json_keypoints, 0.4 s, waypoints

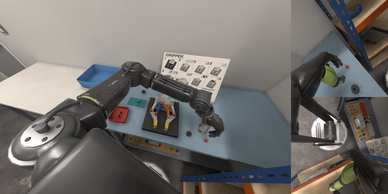R 1 -252 755, -43 -49 -76, 48 59 -65, 96, tips 15 -12 123, 21 106 124, 4 106 125, -13 107 122, -28 104 102. L 407 -110 940, 0 0 -100, -26 97 0, 33, tips 15 -23 125, 24 -70 126, 7 -71 125, -10 -41 66, -21 -39 60. Base. Head 33 49. Camera 86 41 1424, 55 36 -76, 55 -84 0
{"right": {"points": [53.0, -193.5, 846.3, -26.3, -286.5, 793.1, 29.0, -218.1, 717.5], "thumb": [15.0, -12.0, 123.1], "index": [21.1, 105.6, 124.2], "middle": [4.0, 106.3, 125.3], "ring": [-12.5, 106.7, 121.6], "little": [-28.1, 104.4, 102.2]}, "left": {"points": [406.9, -110.3, 1060.5, 399.9, -84.8, 940.5, 413.5, -136.0, 940.5], "thumb": [14.5, -22.5, 124.7], "index": [24.2, -70.2, 125.8], "middle": [6.5, -70.8, 125.3], "ring": [-9.7, -40.8, 66.2], "little": [-21.5, -39.3, 59.7]}, "base": [0.0, 0.0, 0.000], "head": [0.578, 0.857]}

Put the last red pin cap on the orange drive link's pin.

{"right": {"points": [52.8, -193.8, 846.1, -26.4, -286.9, 793.0, 29.0, -218.6, 717.3]}, "left": {"points": [408.9, -146.6, 1022.5, 403.1, -121.4, 902.4, 415.9, -173.0, 902.7], "thumb": [14.6, -22.3, 124.8], "index": [24.2, -70.3, 125.7], "middle": [6.5, -70.9, 125.3], "ring": [-9.7, -40.9, 65.6], "little": [-21.8, -39.6, 59.0]}, "head": [0.577, 0.856]}
